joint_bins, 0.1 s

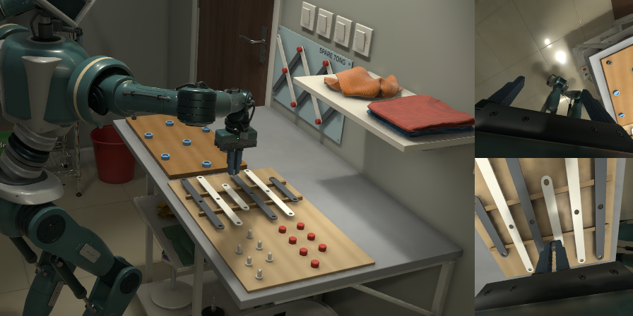R joints 10 101 -22 118 94 -76 138, 330 -435 87, -1 0 -100, -91 41 1, 8. L joints 116 81 -89 120 -72 111 -113, 330 359 254, 0 0 -100, 42 -91 0, 110. Torso joints 324. Base. Camera -916 -1443 862, 71 57 -42, 65 -76 7

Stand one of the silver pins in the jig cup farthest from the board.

139 100 135 128 111 101 132 0 128 128 128 128 128 128 128 255 127 128 128 128
